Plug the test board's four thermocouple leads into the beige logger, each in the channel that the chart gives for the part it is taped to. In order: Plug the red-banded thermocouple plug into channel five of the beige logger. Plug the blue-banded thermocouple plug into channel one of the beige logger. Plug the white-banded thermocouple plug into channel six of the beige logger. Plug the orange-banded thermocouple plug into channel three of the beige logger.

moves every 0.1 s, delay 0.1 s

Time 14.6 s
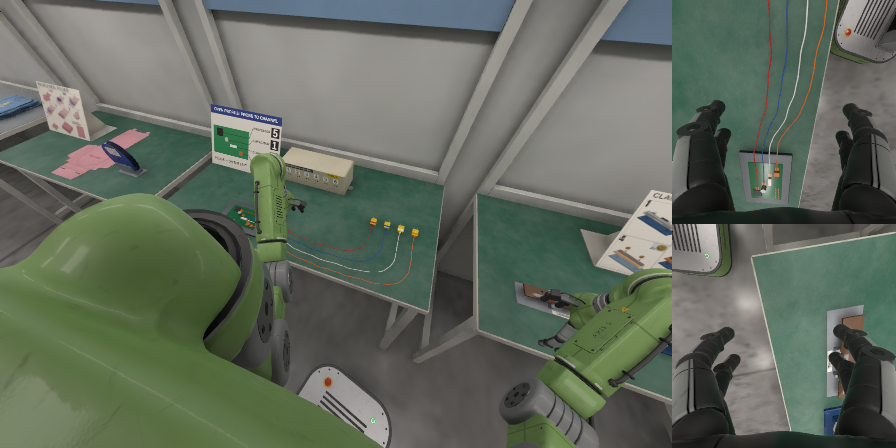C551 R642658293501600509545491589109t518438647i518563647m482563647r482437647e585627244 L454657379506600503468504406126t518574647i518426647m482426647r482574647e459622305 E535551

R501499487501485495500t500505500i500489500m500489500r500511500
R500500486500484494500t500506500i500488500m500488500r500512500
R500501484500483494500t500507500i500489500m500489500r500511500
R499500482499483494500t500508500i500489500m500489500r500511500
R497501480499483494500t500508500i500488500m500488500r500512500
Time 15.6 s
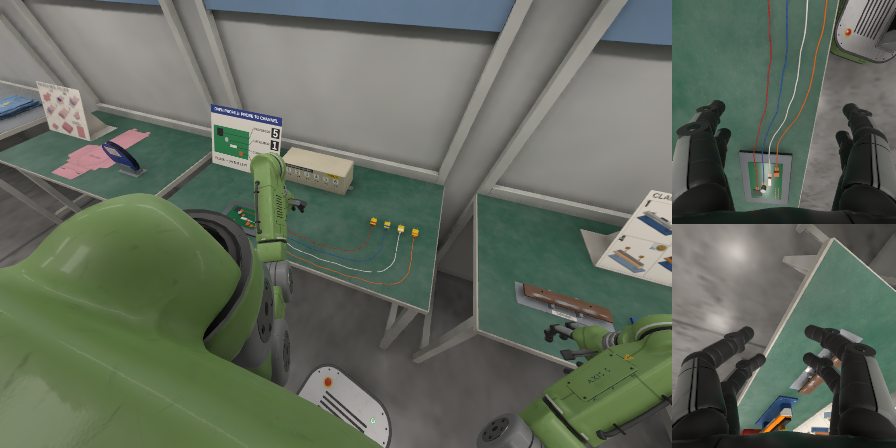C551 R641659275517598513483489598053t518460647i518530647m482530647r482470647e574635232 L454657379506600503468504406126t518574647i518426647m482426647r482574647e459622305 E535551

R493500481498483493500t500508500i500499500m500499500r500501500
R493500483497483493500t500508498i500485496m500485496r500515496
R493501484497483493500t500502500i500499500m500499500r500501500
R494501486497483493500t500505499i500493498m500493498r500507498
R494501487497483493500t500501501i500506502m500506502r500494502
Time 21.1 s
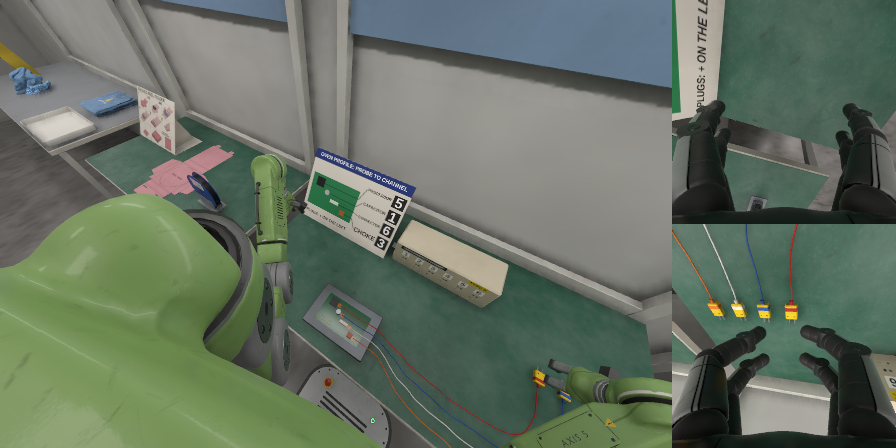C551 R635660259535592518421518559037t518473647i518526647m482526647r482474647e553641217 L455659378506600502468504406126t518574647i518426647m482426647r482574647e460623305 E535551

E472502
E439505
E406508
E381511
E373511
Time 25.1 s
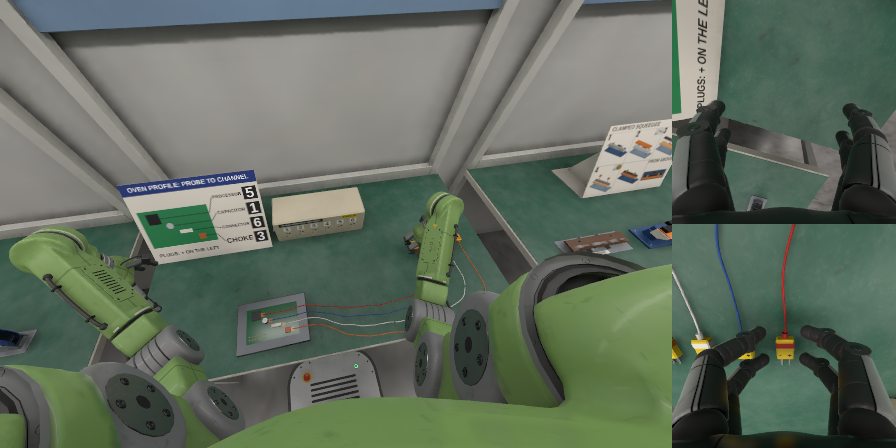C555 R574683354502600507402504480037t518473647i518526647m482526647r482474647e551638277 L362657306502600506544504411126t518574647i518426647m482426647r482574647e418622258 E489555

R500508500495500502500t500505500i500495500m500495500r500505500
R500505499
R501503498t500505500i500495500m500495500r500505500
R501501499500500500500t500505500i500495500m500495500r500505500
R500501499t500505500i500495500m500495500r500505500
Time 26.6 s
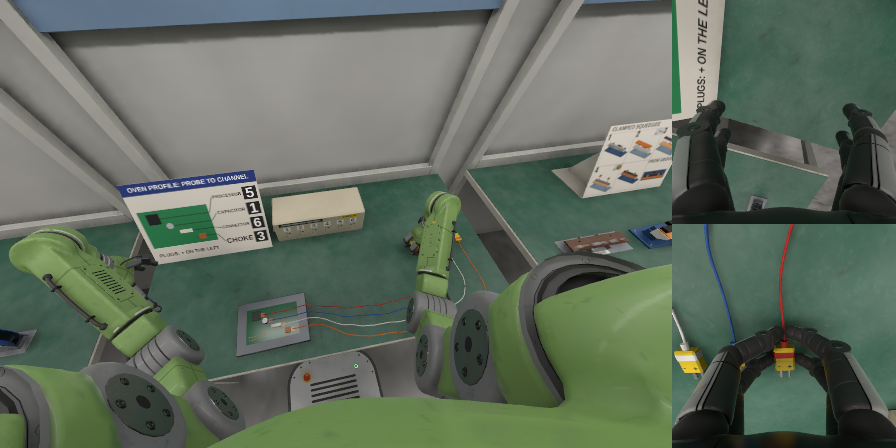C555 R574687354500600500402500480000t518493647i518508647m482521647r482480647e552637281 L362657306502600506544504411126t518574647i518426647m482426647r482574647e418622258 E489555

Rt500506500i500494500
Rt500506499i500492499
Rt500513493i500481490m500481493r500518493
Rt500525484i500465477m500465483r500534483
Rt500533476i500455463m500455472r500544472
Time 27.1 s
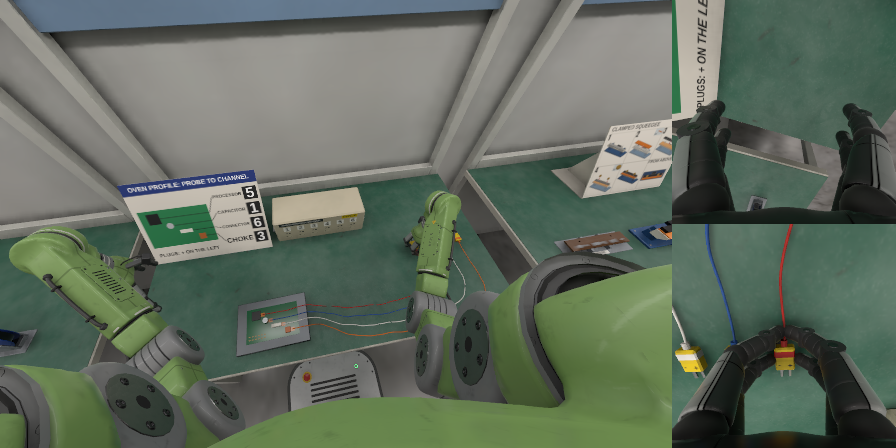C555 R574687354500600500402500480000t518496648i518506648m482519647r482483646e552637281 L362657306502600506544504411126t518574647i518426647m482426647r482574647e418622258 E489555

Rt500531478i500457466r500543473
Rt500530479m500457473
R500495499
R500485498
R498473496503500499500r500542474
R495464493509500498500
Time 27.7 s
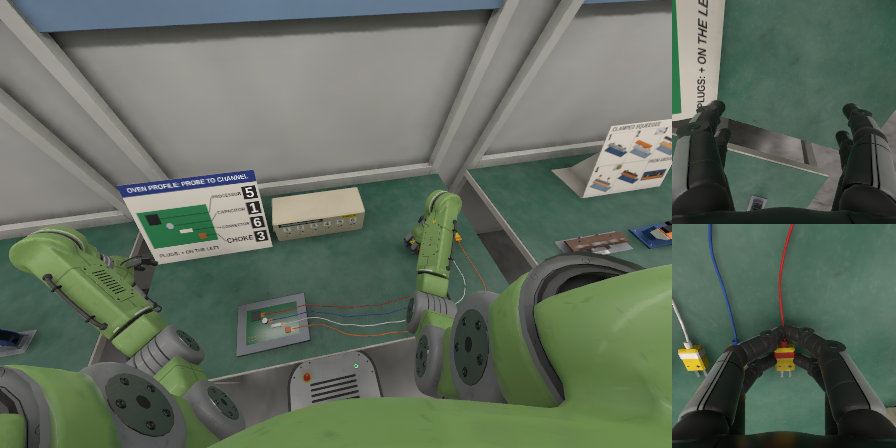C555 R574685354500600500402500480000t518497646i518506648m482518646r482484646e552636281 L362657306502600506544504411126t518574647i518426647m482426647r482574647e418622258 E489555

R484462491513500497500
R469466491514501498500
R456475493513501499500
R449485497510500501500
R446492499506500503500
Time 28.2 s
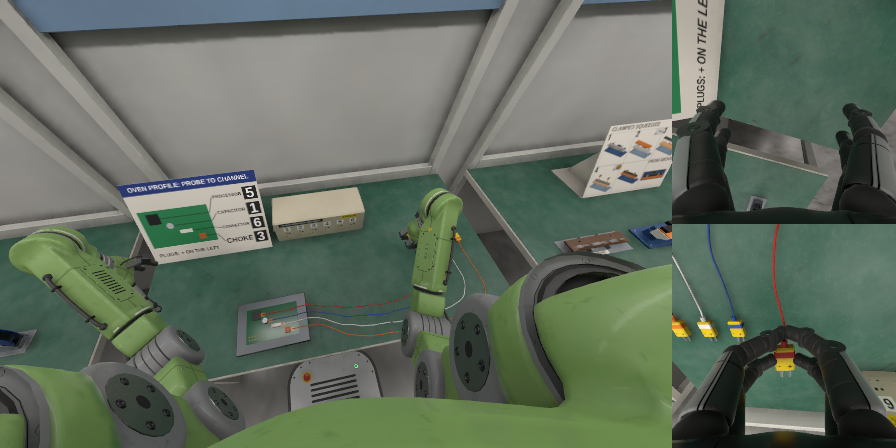C555 R563668351504598521402508482000t518497646i518506648m482518646r482484646e546638269 L362657306502600506544504411126t518574647i518426647m482426647r482574647e418622258 E489555

R446496500503500505500
R446498499499500505500
R446499499496500505500
R446501500492501504500
R446503500488501502500
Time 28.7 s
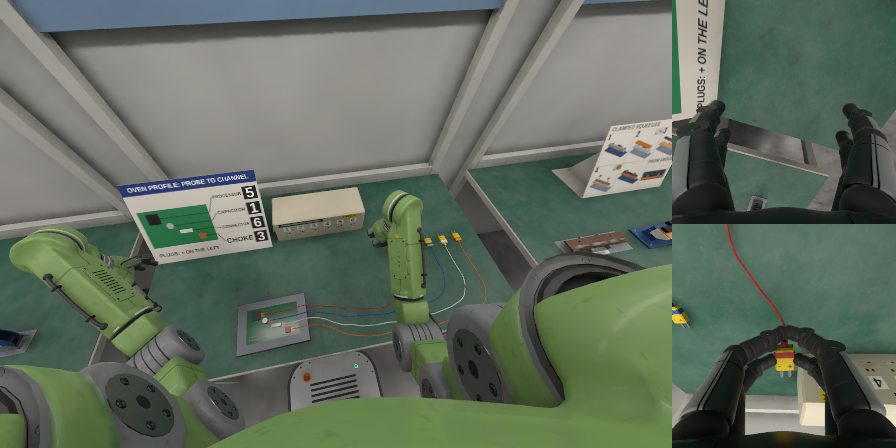C555 R534666351499597524402503483000t518497646i518506648m482518646r482484646e542639267 L362657306502600506544504411126t518574647i518426647m482426647r482574647e418622258 E489555

R448506501486500500500
R452511502486500499500
R461516503489500499500
R475520505494500500500
R487519507
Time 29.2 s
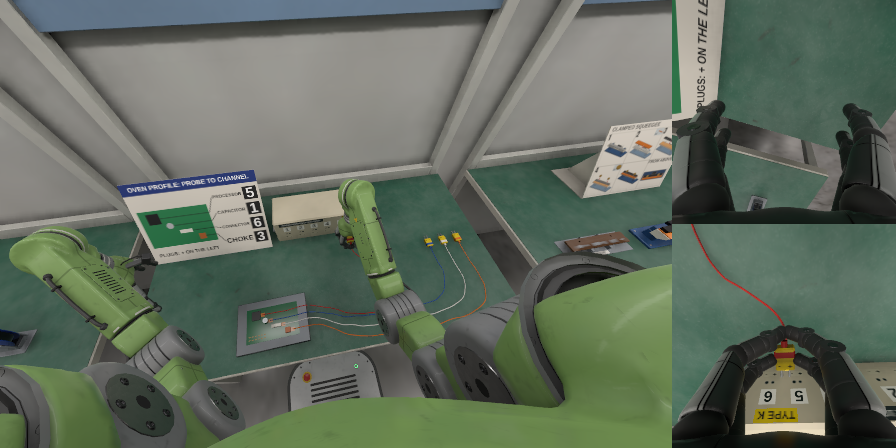C555 R509671352500600502401501484000t518497646i518506648m482518646r482484646e534634282 L362657306502600506544504411126t518574647i518426647m482426647r482574647e418622258 E489555

R495513509
R499505508
R501501504
hold
hold
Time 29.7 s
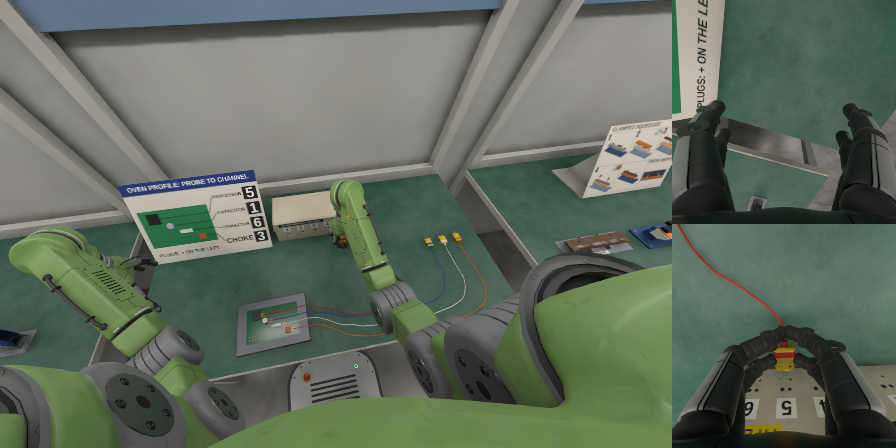C555 R505677355500600500401500484000t518497646i518506648m482518646r482484646e531634286 L362657306502600506544504411126t518574647i518426647m482426647r482574647e418622258 E489555

hold
hold
hold
R502500499
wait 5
R501499501
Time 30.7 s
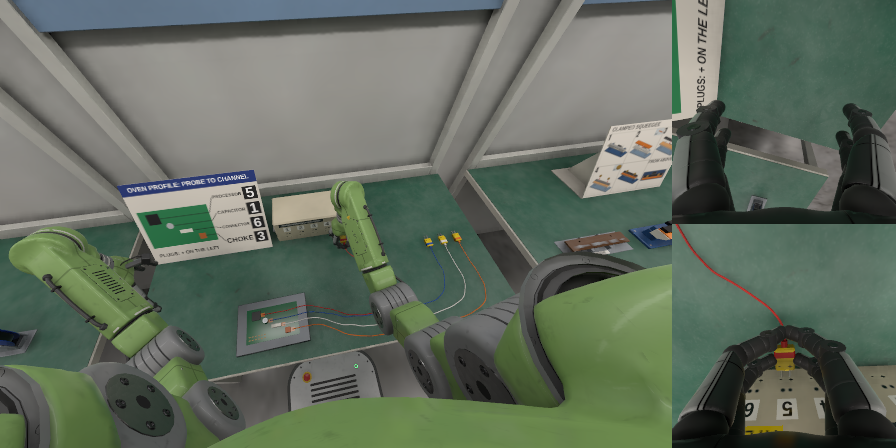C555 R505677355500600501401500484000t518497646i518506648m482518646r482484646e532635285 L362657306502600506544504411126t518574647i518426647m482426647r482574647e418622258 E489555

R500498503500500499500
R500498504
R500499505499500500500
R500499505
R500498505
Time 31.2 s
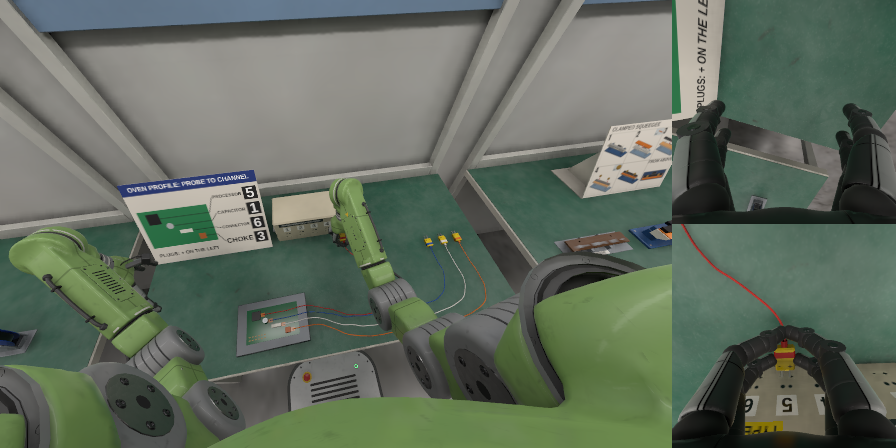C555 R505677358500600500401500484000t518497646i518506648m482518646r482484646e531634287 L362657306502600506544504411126t518574647i518426647m482426647r482574647e418622258 E489555

R500499505500501499500
R500499505
R500499505500500500500
R500500505
R500499505
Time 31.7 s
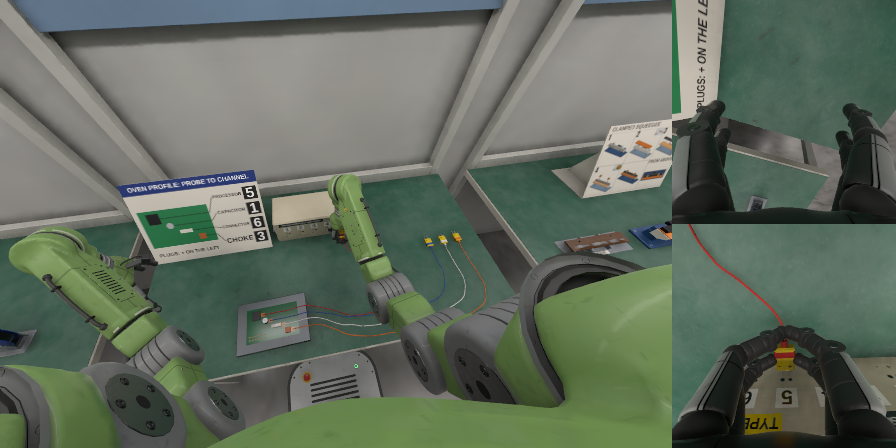C555 R504676361501600499401501484000t518497646i518506648m482518646r482484646e530632290 L362657306502600506544504411126t518574647i518426647m482426647r482574647e418622258 E489555

R500499505
R500499505
R500499505
R500499505
R500499506
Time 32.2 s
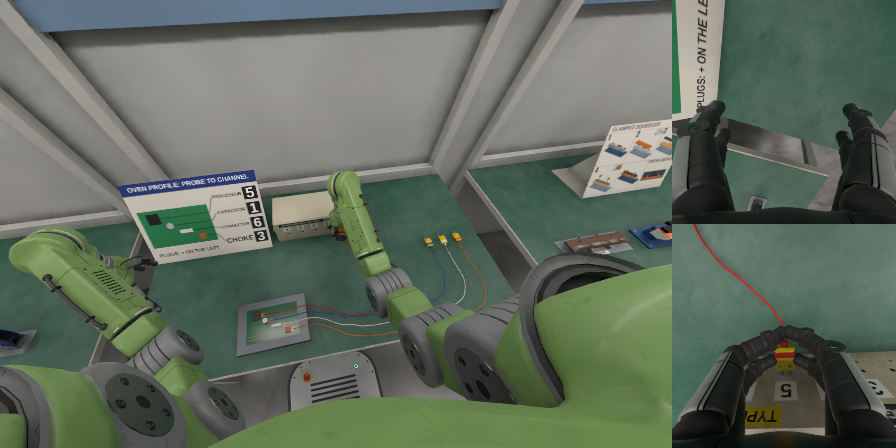C555 R503676363501600499401501484000t518497646i518506648m482518646r482484646e529631293 L362657306502600506544504411126t518574647i518426647m482426647r482574647e418622258 E489555

R500499507
R500499507
R500499507
R500499507
hold
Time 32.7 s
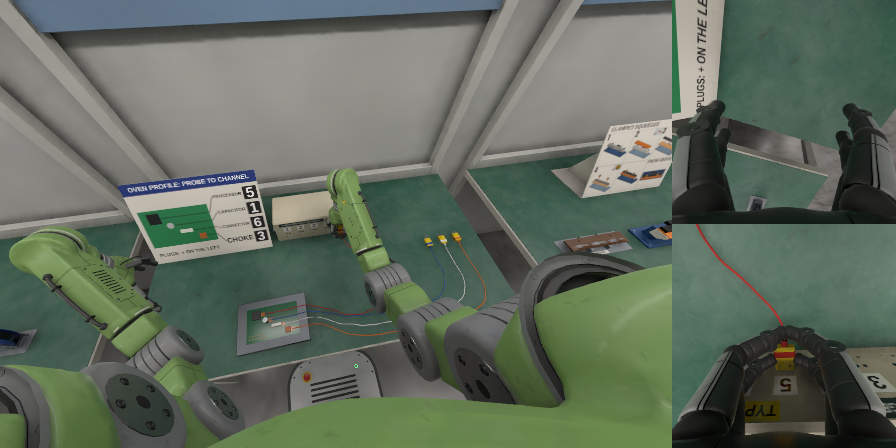C555 R503677366501600499401501484000t518497646i518506648m482518646r482484646e528630296 L362657306502600506544504411126t518574647i518426647m482426647r482574647e418622258 E489555

hold
R501499503
R501499501
hold
hold
hold
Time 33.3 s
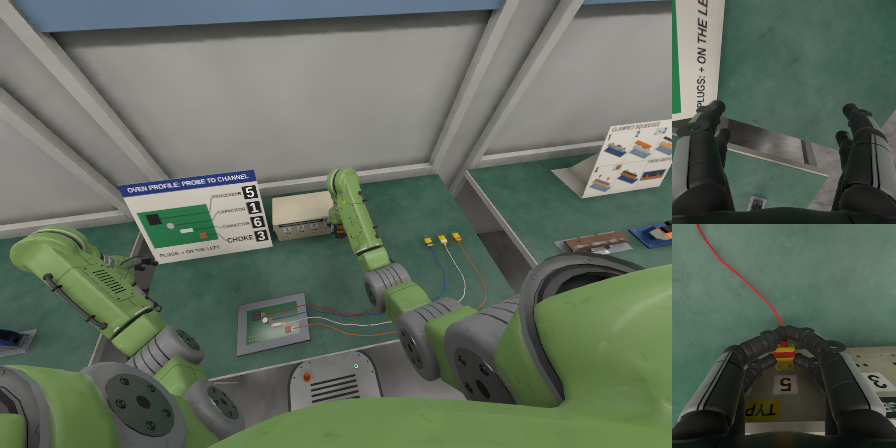C555 R503677366501600499401501484000t518497646i518506648m482518646r482484646e528630296 L362657306502600506544504411126t518574647i518426647m482426647r482574647e418622258 E489555

hold
R501499501500500500500t500525483i500461471m500462478r500538478
R501499500t500507494i500483488m500478491r500521491
Rt500487499i500508497m500498499r500501499
Rt500481500i500516499m500504500r500494500
Rm500505500r500494500
Rm500504500r500494501
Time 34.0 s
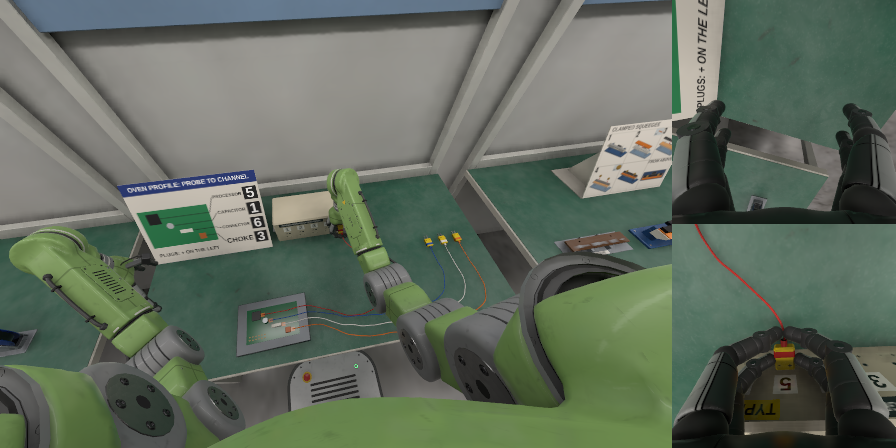C555 R503676366501600499401501484006t518488645i518510645m482520646r482481646e528630296 L362657306502600506544504411126t518574647i518426647m482426647r482574647e418622258 E489555

Rr500497501
Rm500501500r500500501
Rm500499500r500501500
hold
R501499499
R501499499
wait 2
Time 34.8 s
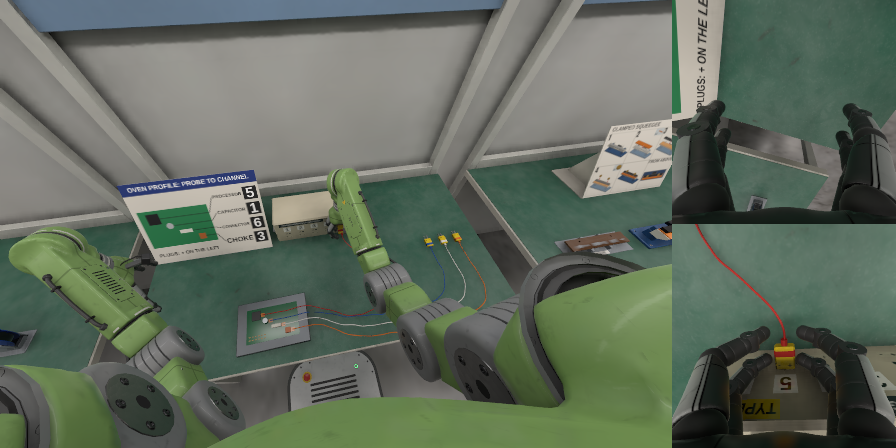C555 R503676366501600499401501484028t518478646i518522646m482522646r482477647e528630295 L362657306502600506544504411126t518574647i518426647m482426647r482574647e418622257 E489555

R502489496
R503478492501500500500t500497500i500504500m500503500r500497500
R509468486506500502500t500496500i500505500m500505500r500496500
R517467481511500504500
R533475482514500504500e520511464
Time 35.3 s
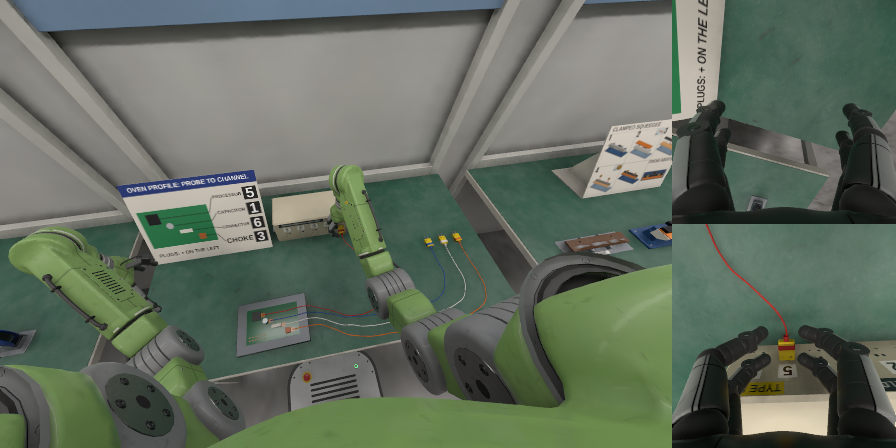C555 R505667362499600505401500484034t518475646i518525646m482525646r482475647e530630292 L362657306502600506544504411126t518574647i518426647m482426647r482574647e418622257 E489555

R547486486515499502500m500501500
R554496490514499501500
R556502493514500499500
R555504494514501497500
R555504494513501495500
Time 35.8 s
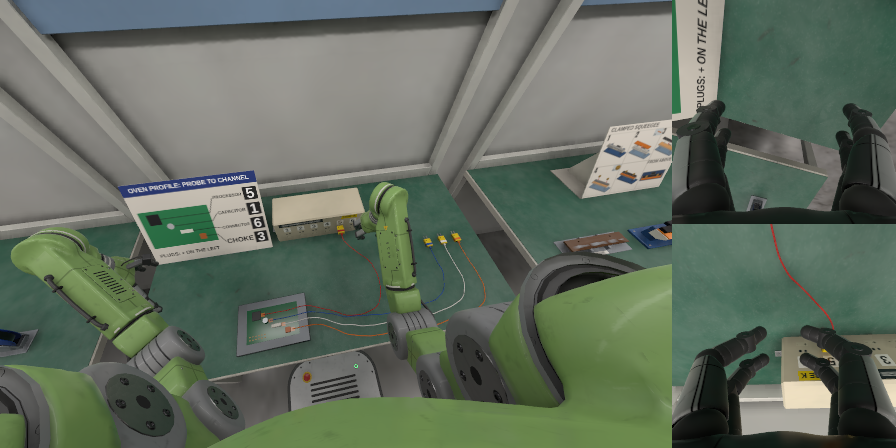C555 R529663358496595531401501483037t518474646i518526646m482527646r482473647e540638273 L362658306502600506544504411126t518574647i518426647m482426647r482574647e418622258 E489555

R554503494508500494500
R554503494503500494500
R555504494500501493500
R555505495499501493500
R554506495499501493500
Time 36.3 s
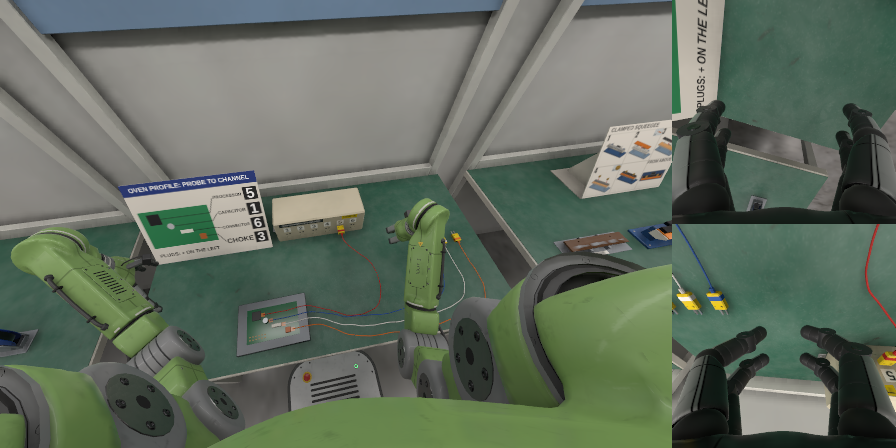C555 R557665355505592539402512484037t518474646i518526646m482527646r482473647e544641262 L362658306502600506544504411126t518574647i518426647m482426647r482574647e418622258 E489555

R554507495499501493500
R553509496498501493500
R550511498497501495500
R540517501493501498500
R528522505489500501500
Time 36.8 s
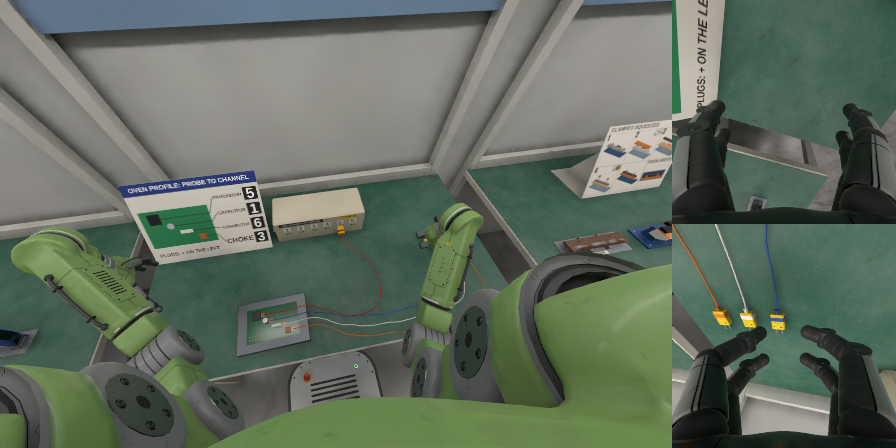C555 R584670353514592536403520485037t518474646i518526646m482527646r482473647e548641264 L362658306502600506544504411126t518574647i518426647m482426647r482574647e418622258 E489555

R515522508486500504500
R506518508487500505500
R502509504492500503500
R500502500497500501500
R500499498
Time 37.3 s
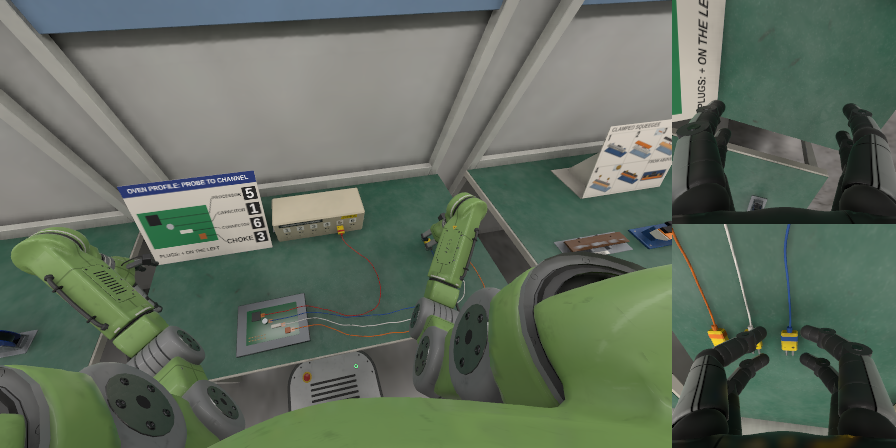C555 R589679356508598518402511481037t518474646i518526646m482527646r482473647e554638276 L362658306502600506544504411126t518574647i518426647m482426647r482574647e417622257 E489555

hold
R500500499499500500500e501505504
R499505502497500502500
R498510504494500503500
R498512504492500504500
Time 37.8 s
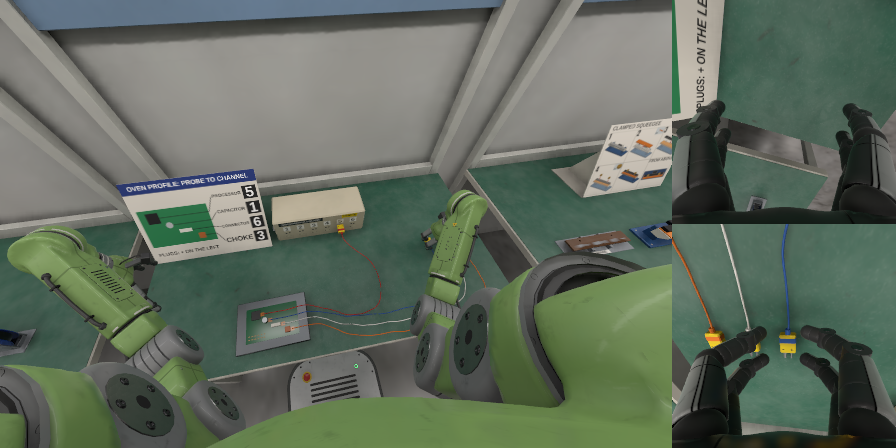C555 R589678357506599515402509481037t518474646i518526646m482527646r482473647e555638279 L362656306502600506544504411126t518574647i518426647m482426647r482574647e418621258 E489555

R499513502491500504500
R500511501492500504500
R500509500493500503500t500502500i500498500m500498500r500503500
R500506499t500504500i500496500m500495500r500506500
R500505499t500504500
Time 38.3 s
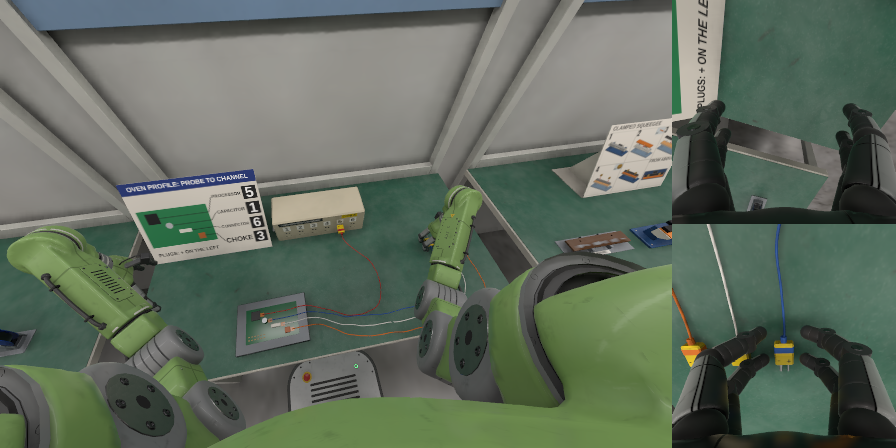C555 R588685357500600500402500480035t518474646i518526646m482526646r482474647e558634286 L362656306502600506544504411126t518574647i518426647m482426647r482574647e417621258 E489555

R501503499500500500500t500504500i500496500m500495500r500506500
Rt500504500i500496500m500495500r500506500
Rt500504500i500496500m500495500r500506500
R500500499t500504500i500496500m500495500r500506499
Rt500504500i500496500m500501500r500501499
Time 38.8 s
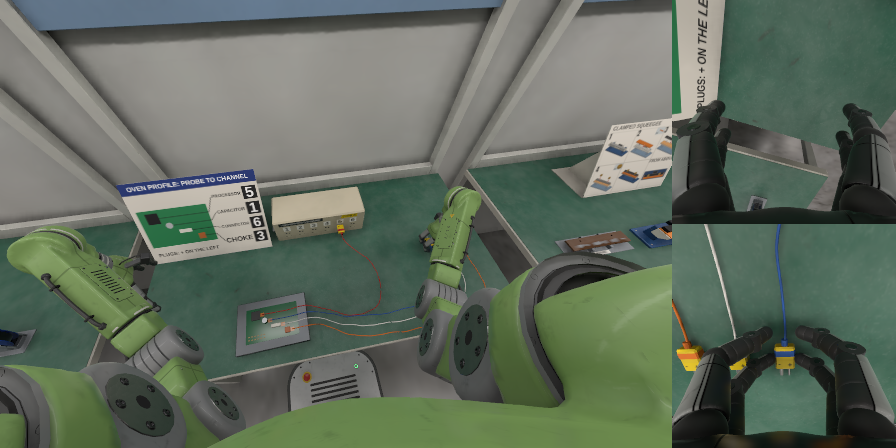C555 R589686357500600500402500480023t518481646i518520646m482520647r482482647e558634287 L362656306502600506544504411126t518574647i518426647m482426647r482574647e417621258 E489555

R500501499t500504500i500496500
Rt500504500i500496500
R500501499t500504500i500496500
R500501499t500504500i500496500m500499500
Rt500504500i500496500r500500501
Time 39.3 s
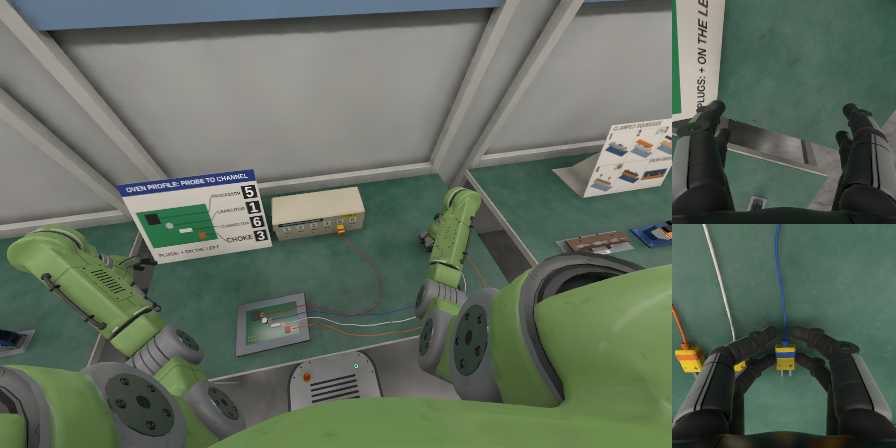C555 R589687357500600500402500480012t518487646i518514646m482522647r482482646e558634287 L362656306502600506544504411126t518574647i518426647m482426647r482574647e417621258 E489555

Rt500504500i500496500r500500501
Rt500504500i500496500r500500501
Rt500504500i500496500r500500499
Rt500504500i500495500r500500499
Rt500504500i500495500
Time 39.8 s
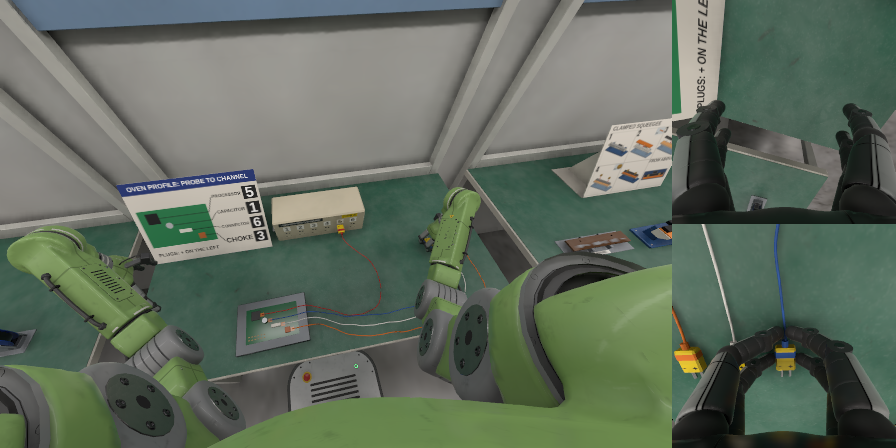C555 R589687357500600500402500480000t518493646i518509646m482521647r482481647e558634287 L362656306502600506544504411126t518574647i518426647m482426647r482574647e418621258 E489555

Rt500504500i500495500
Rt500505500i500494500
Ri500493499
Rt500503499i500495499m500499500
Rt500514492i500479489m500480493r500519493
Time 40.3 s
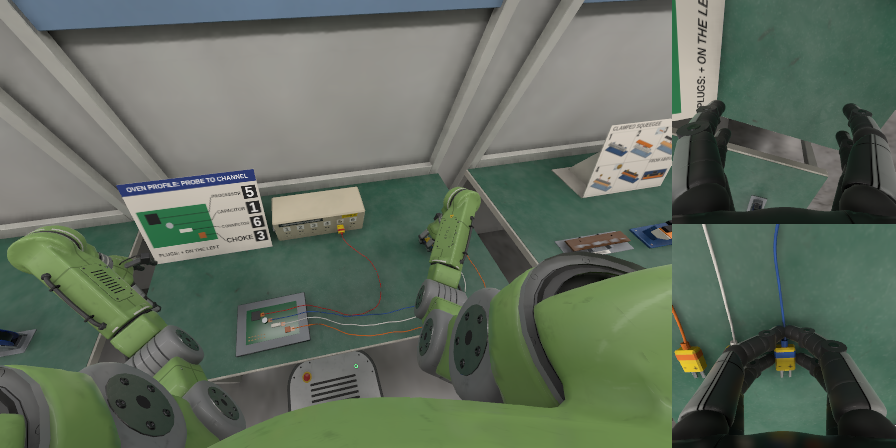C555 R589686357500600500402500480000t518495648i518507648m482521647r482481646e558634287 L362656306502600506544504411126t518574647i518426647m482426647r482574647e418621258 E489555

Rt500525484i500465476m500465482r500534483
R501502500t500531478i500456465m500456473r500542474
Ri500457466m500458474
R500502499
R500502499
hold
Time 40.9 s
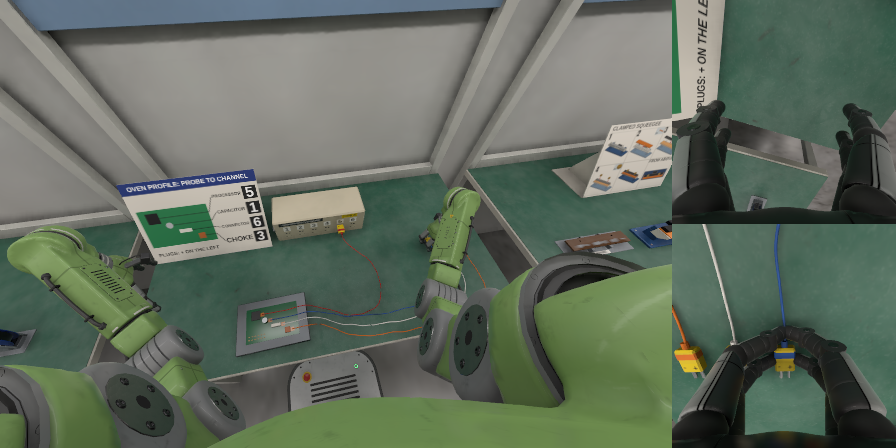C555 R589687358500600500402500480000t518497646i518506647m482518646r482484646e558634287 L362656306502600506544504411126t518574647i518426647m482426647r482574647e418621258 E489555

hold
R500492498
R499480497501500500500
R496466494506500498500
R490460490511500496500
R474463488513500495500
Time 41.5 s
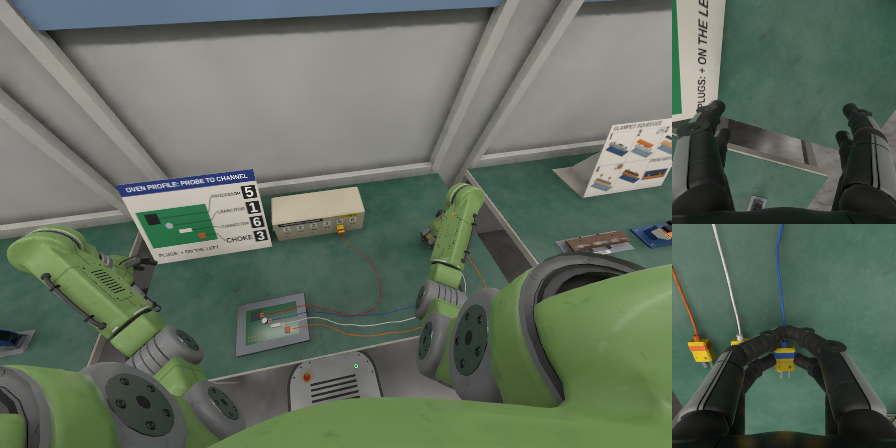C555 R588679356501600503402502480000t518497646i518506647m482518646r482484646e557634285 L362656306502600506544504411126t518574647i518426647m482426647r482574647e417621257 E489555

R458471489513501496500
R447482492514500499500
R444491494514500501500
R443496494513500502500
R444497494512499504500
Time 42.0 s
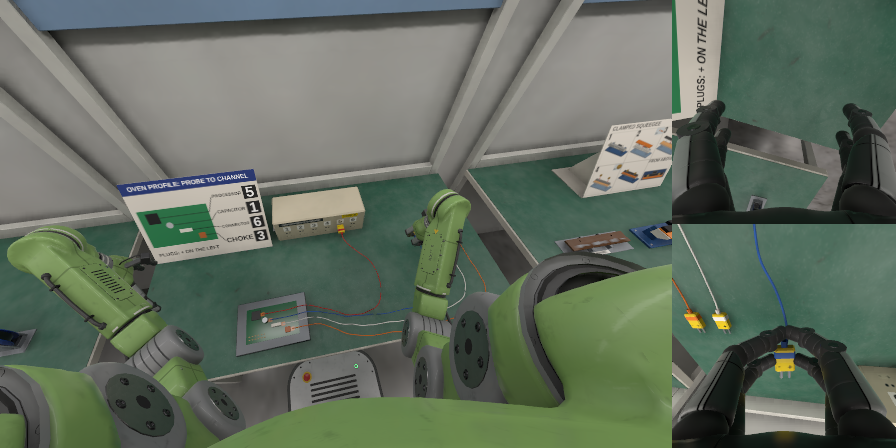C555 R567666353507596528402512483000t519498646i518506647m482518646r482484646e547640268 L362656306502600506544504411126t518574647i518426647m482426647r482574647e418621258 E489555

R444498494507499506500
R444498495503499507500
R444499495500499508500
R444499496499498508500
R444499496499498508500
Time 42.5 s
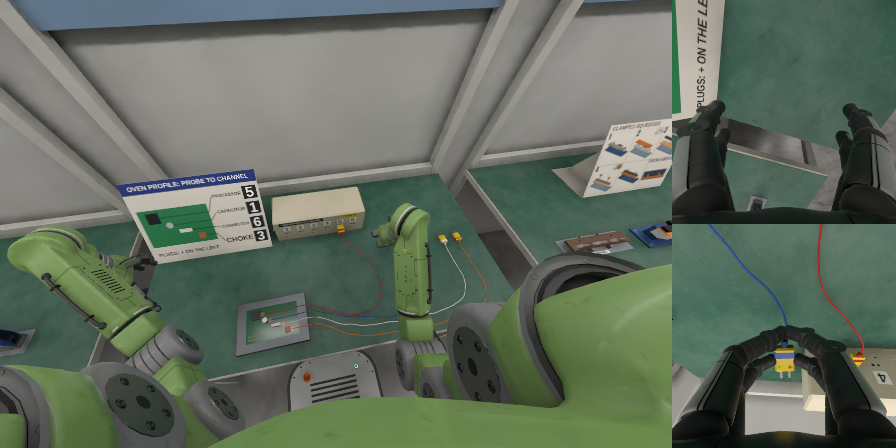C555 R538665351499592538402506483000t519498646i518506647m482518646r482484646e543642259 L362656306502600506544504411126t518574647i518426647m482426647r482574647e418621258 E489555

R443500496498498508500
R443500495498499508500
R444500495497499507500
R444500495493499505500
R443500497489499502500
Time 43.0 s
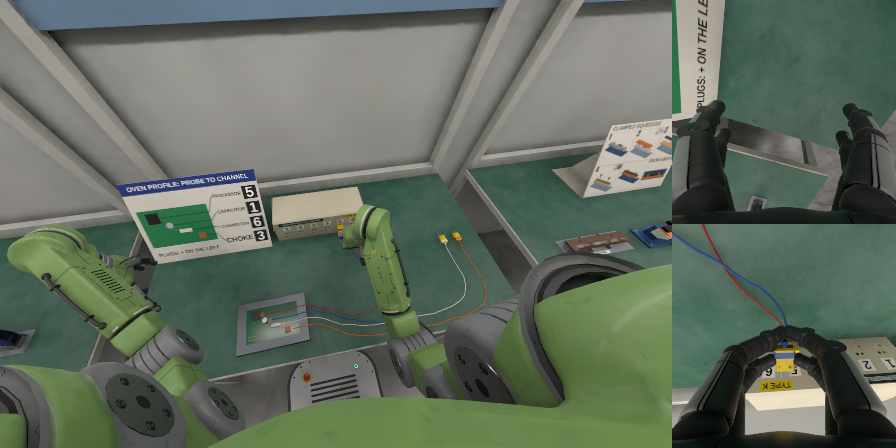C555 R508665349487593535402494481000t518498646i518506647m482518646r482484646e540642262 L362656306502600506544504411126t518574647i518426647m482426647r482574647e418621258 E489555

R442500498486499499500
R443500497485499497500
R443500497486499496500
R443502496486500495500
R447506497487500493500
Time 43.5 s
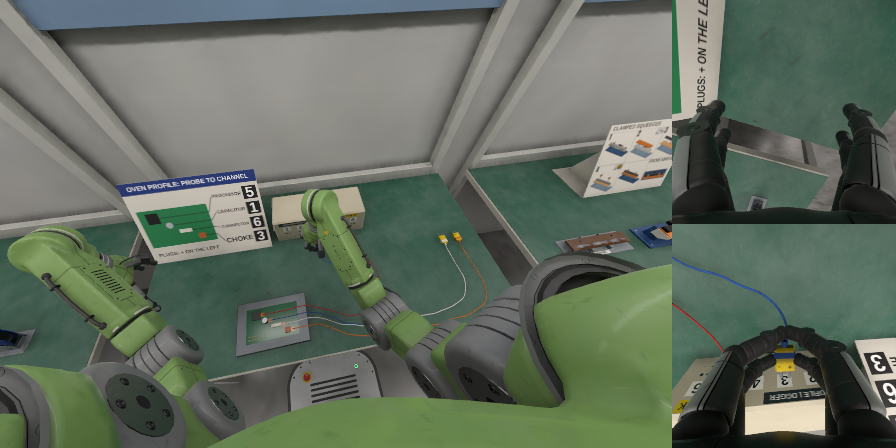C555 R478666347490599513402493482000t518498646i518506647m482518646r482484646e525635280 L362657306502600506544504411126t518574647i518426647m482426647r482574647e418621258 E489555

R452510498488500492500
R465517501
R479521504498500499500
R491518508
R497509510
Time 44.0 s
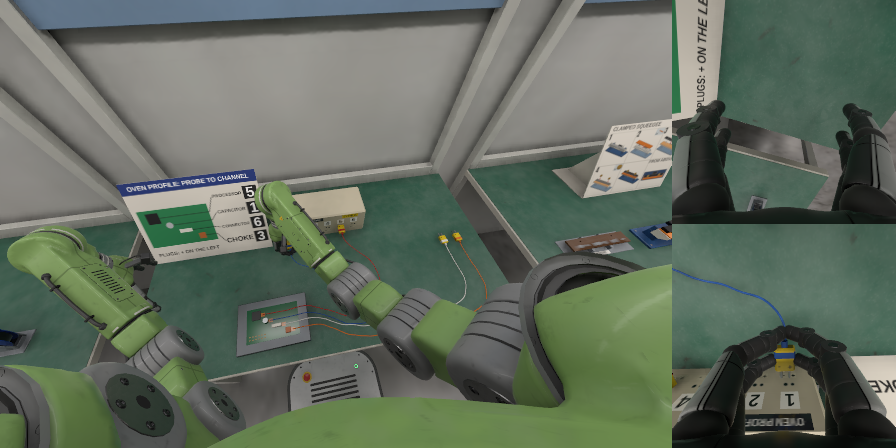C555 R457673346501600496401501483000t519498646i518506648m482518646r482484646e508625293 L363657306502600506544504411126t518574647i518426647m482426647r482574647e419621257 E489555

R501503507
R501500502
hold
R501500499500500501500
hold
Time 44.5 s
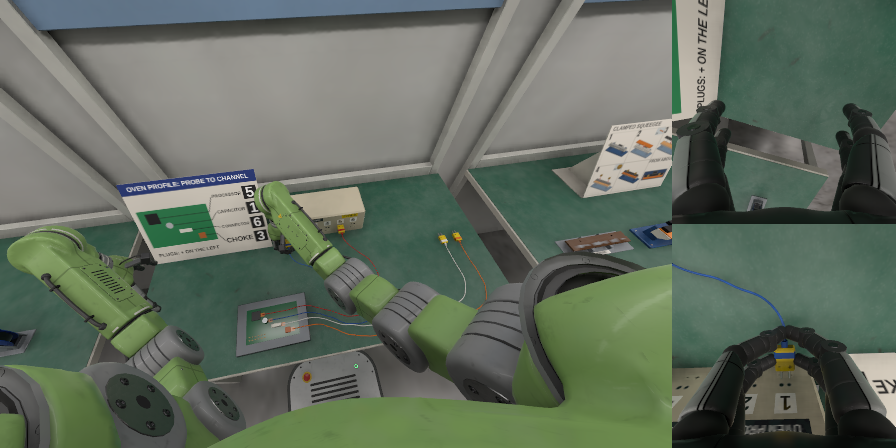C555 R455676349500600496401500483000t519498646i518506648m482518646r482484646e506623295 L362656306502600506544504411126t518574647i518426647m482426647r482574647e418621257 E489555

hold
hold
hold
R502499500
hold
hold
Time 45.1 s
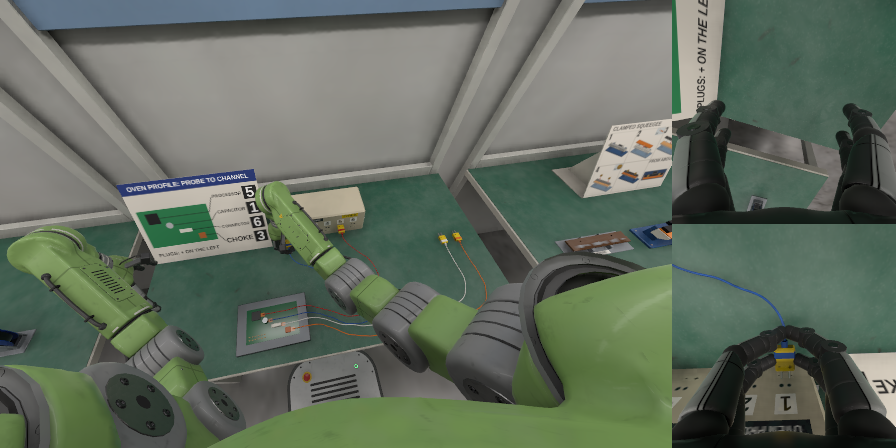C555 R455676349500600496401499483000t519498646i518506648m482518646r482484646e507624295 L362657306502600506544504411126t518574647i518426647m482426647r482574647e418621258 E489555

hold
R501499500
R501499503501499500500
R500499505502499500500
R500499505
R500499505
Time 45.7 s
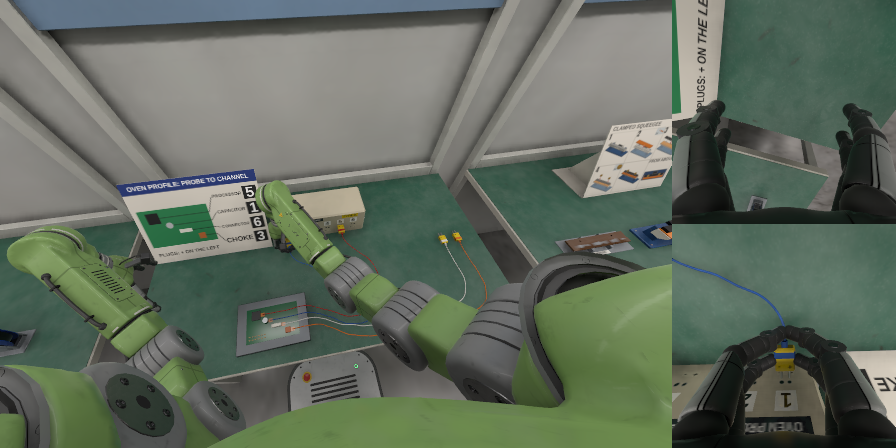C555 R455676351500600498402500482000t519498646i518506648m482518646r482484646e506623295 L362657306502600506544504411126t518574647i518426647m482426647r482574647e418621258 E489555

R501499505
R501499505
R500499505
R500498505
R500499505
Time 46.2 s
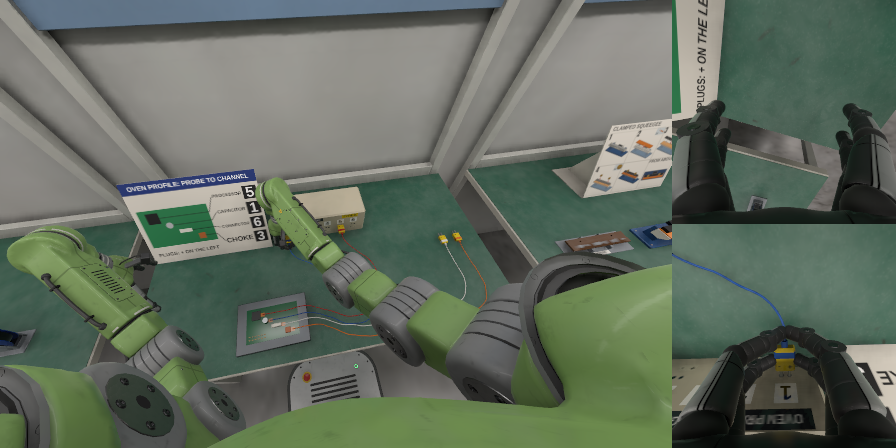C555 R455676354500600498402500482000t519498646i518506648m482518646r482484646e505621297 L362657306502600506544504411126t518574647i518426647m482426647r482574647e418621258 E489555

R500499506
R500498507
R500498507
R500499507
R500498508
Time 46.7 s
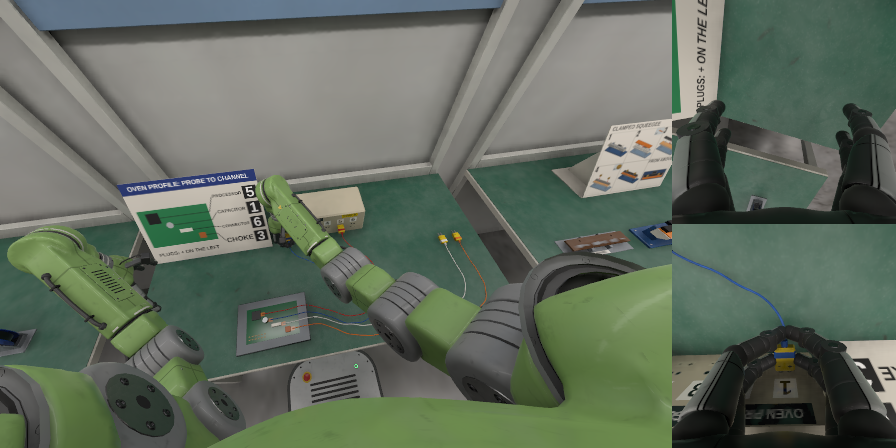C555 R454676357500600497402500482000t519498646i518506648m482518646r482484646e504619300 L362656306502600506544504411126t518574647i518426647m482426647r482574647e418621258 E489555

hold
hold
R501499503
R501499501
hold
hold
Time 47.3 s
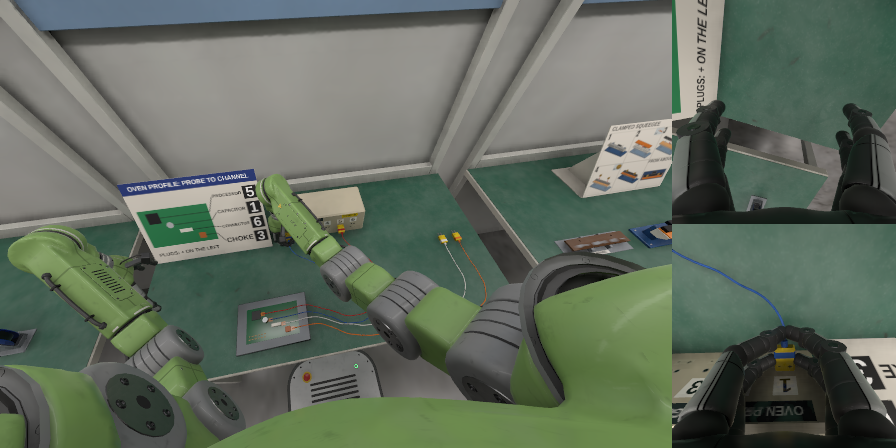C555 R454676358500600497402500482000t519498646i518506648m482518646r482484646e504619301 L362656306502600506544504411126t518574647i518426647m482426647r482574647e418621258 E489555

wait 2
R501499501t500524483i500462472m500463479r500536479
Rt500506493i500483488m500479491r500520491
R501499500t500486499i500508497m500498499r500501499
Rt500481501i500516499m500504501r500494501
Rt500482502i500518501m500505501r500494501
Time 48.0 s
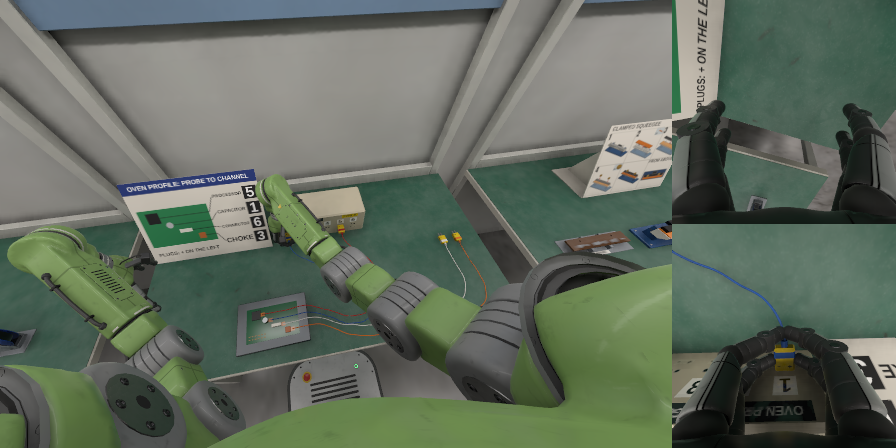C555 R454676357500600498402500482000t519494644i518506645m482518646r482483646e504619300 L362657306502600506544504411126t518574647i518426647m482426647r482574647e418621258 E489555

R502499500t500490502i500513502m500505501r500495501
Ri500505501m500503500r500498500
Rm500501500
Rt500501500m500499500
hold
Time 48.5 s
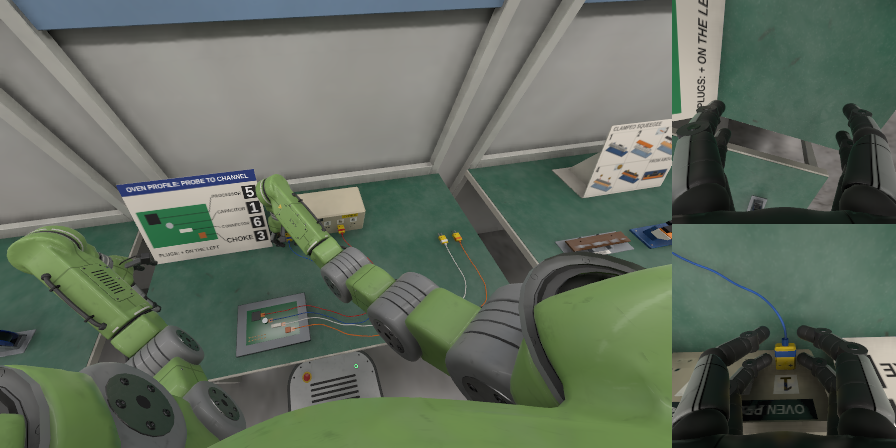C555 R454676357500600498402500482030t519477647i518523647m482524647r482477647e504619299 L363657306502600506544504411126t518574647i518426647m482426647r482574647e418621257 E489555

hold
R500499499
hold
R501499498
hold
